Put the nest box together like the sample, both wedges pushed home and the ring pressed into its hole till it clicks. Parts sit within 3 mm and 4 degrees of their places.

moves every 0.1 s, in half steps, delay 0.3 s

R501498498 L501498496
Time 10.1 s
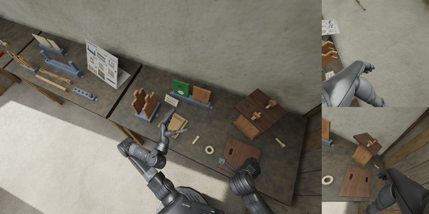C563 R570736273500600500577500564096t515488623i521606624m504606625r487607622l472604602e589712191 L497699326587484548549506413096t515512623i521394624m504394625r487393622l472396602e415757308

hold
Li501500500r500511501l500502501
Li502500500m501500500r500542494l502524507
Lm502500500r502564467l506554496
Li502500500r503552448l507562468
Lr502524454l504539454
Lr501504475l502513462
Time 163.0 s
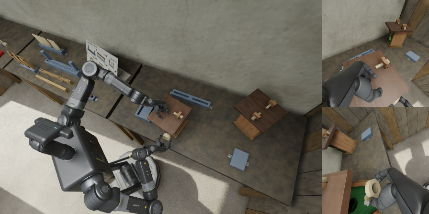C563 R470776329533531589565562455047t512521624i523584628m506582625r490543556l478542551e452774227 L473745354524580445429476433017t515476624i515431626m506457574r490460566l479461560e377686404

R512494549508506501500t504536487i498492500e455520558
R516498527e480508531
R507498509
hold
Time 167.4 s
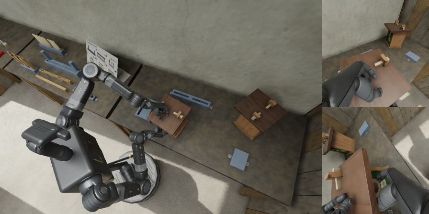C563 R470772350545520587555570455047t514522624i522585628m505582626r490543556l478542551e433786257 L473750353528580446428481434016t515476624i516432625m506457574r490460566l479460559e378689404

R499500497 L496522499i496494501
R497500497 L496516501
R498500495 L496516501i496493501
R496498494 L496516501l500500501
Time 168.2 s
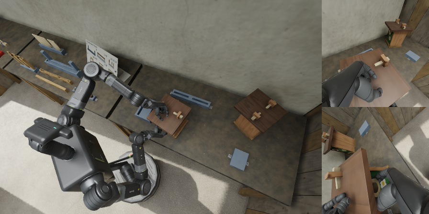C563 R470772349544520588556570456047t516522624i523585628m505583626r490543556l478542551e433787255 L473750353526579445428478434016t515476624i515432625m506457574r490460566l479462559e378688404

Rt502536486m500472491 Li497491501
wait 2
R499500496t501519495i500495500m501485497 Lr500500499
R501500498t501500500i501500500m500499500 Li497490501
Rt500499500i500501500m500501500
Rt500499500i500502501m500502500
Rt500499500i499502501m500502500
R497498497t500499500i500503500m500502500 Li498490501l501500501
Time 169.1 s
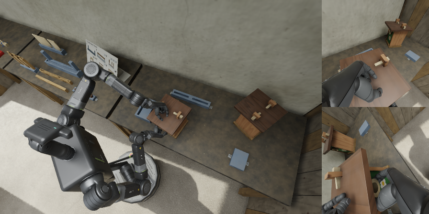C563 R470772349544520588556570456049t516520624i523586628m505584626r490543556l478542551e432787255 L473750353526579445428477434016t515476624i515432625m506457574r490460566l479461560e378688404

R484498479t500488500i500509498m500507499r500500503l500499503e496504482 L498516499
R471500462t500479500i501513497m501508499r500499504e491508467 L501514498
R465500451t499483500i501516496m501506499r500496505l501498506e485510458
R467500456t499492500m501502500r500498505l500499503e484510462 L501512496
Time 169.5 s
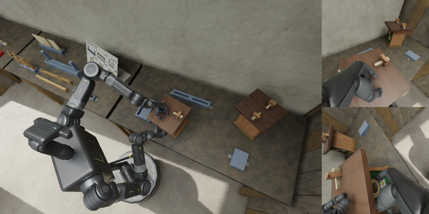C563 R469772349544520587556570456054t516518624i523588629m505586626r490543556l478542551e432787255 L473750353526579445428477434017t515476624i515431625m506457574r490460566l479461560e378688404

R480500473r500500504e489506477 Lr500500501
R493500489i500504499m500499500r500501503l500500502 L503510497l500500499
Ri500502499r500500502
Ri500501500r500500502
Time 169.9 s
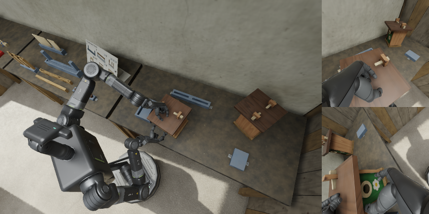C563 R463772340544520588556570456082t515501624i524602625m506593625r490540562l478540556e430789248 L473750353525579445428477434017t515476624i515431626m506457574r490460566l479461560e378688404

R502500501i500498501l500500502
Ri500497501r500500501
Ri500495501
Ri500496500 Li498490500
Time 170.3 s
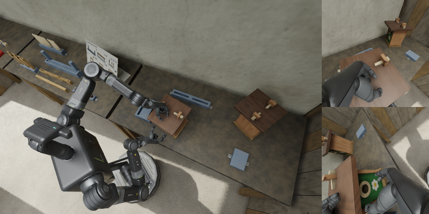C563 R462772340544520587556570456082t515501624i524604625m506592625r490541565l478540558e429789247 L474750353525579444428477434017t515476624i515431625m506457574r490460567l479461559e379688404

Ri500501499l501499501
Ri500500498
Ri501502498 Li498490501r500500499
Ri500497498
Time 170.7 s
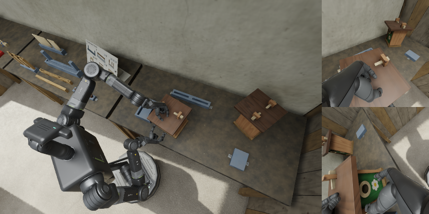C563 R462772340544520587556570456078t515501624i523595627m506592625r490541566l478540559e429789247 L474750353525579444428477434017t515476624i515431625m506457574r490460567l479461559e379688404

Ri500497499
R504500499 Li498490502
hold
hold
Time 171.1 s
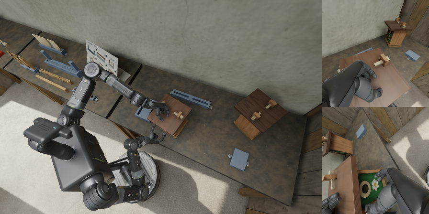C563 R462772340544520587556570456077t515501624i524595625m506592625r490540566l479539560e429789247 L474750352525579444428477434017t515476624i515430625m506457574r490460566l479461559e379688404

hold
Li498490501
hold
R505500487e489506490 L501506498
R510500466e468514471 L501498498
R517500436e444520450 L501484498
R523500413e427518433 L501468498i499491501
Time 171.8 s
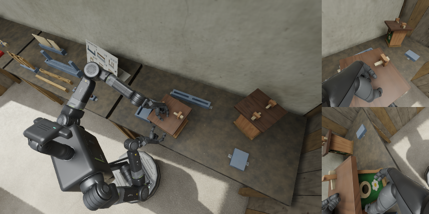C563 R463772340544520587556570456076t515501624i523593625m506592625r490540566l479539560e430789247 L474750353525579444428477434017t515476624i515431625m506457574r490460566l479461559e379688404

R523500408e425514432 L492452499i500498500
R518498421e437508445 L473440503i501507499
R510498448e459504466 L449440507i501509499
R504498476e480502486 L422446514
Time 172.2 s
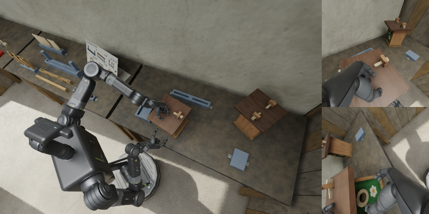C563 R466772329544520588556570456076t515501624i523593625m506592625r490540566l479539560e421792239 L474748353524579444429475434021t515476624i513422626m506457574r490460566l479461559e378687404

L406454517
L401458519
L416464514e416492520
L435472510i500501500e431494513
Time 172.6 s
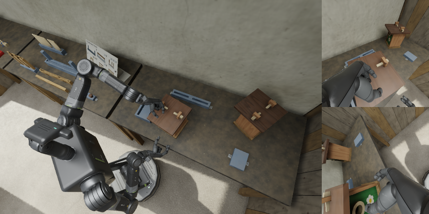C563 R469772318544520588556570456076t515501624i523593625m506592625r490540566l479539560e412793231 L465737354525579444429476434018t515476624i515429626m506457574r490460566l479461559e369682406

L460482505
L483492500
hold
L503500499
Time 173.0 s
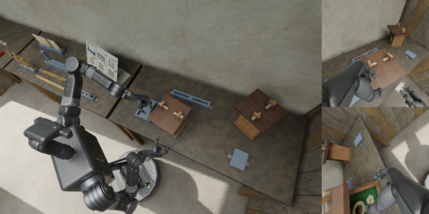C563 R468772318544520587556570456076t515501624i523593625m506592625r490540566l479539560e411793231 L448730357525579444429476434018t515476624i515430626m506457574r490460566l479461559e353680410

hold
hold
hold
hold
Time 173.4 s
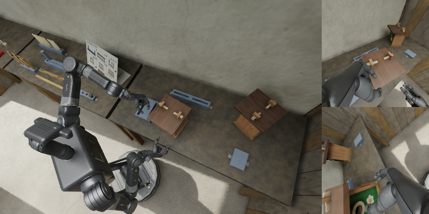C563 R469772318544520587556570456076t515501624i523593625m506592625r490540566l479539560e411793231 L446729357524579444429476434017t515476624i515430626m506457574r490460566l479461559e350680411

hold
L502500501
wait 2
L501498498
hold
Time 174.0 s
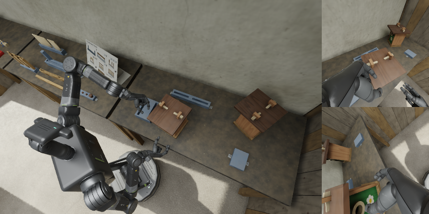C563 R469772318544520587556570456076t515501624i523593625m506592625r490540566l479539560e412793231 L446729358524579444429476434017t515476624i515430626m506457574r490460566l479461559e350680411

hold
hold
hold
hold
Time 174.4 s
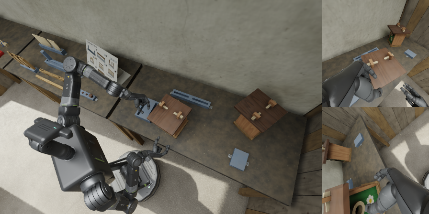C563 R469772318544520587556570456076t515501624i523593625m506592625r490540566l479539560e412793231 L446729358524579444429475434017t515476624i515430626m506457574r490460566l479461559e350680411

hold
hold
hold
hold
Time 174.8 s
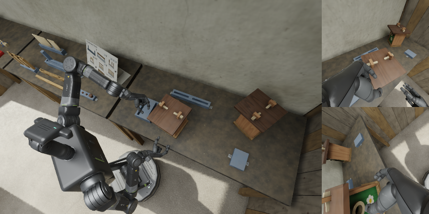C563 R469772318544520587556570456076t515501624i523593625m506592625r490540566l479539560e411793231 L446729358524579444429476434017t515476624i515430626m506457574r490460566l479461559e350680411

done
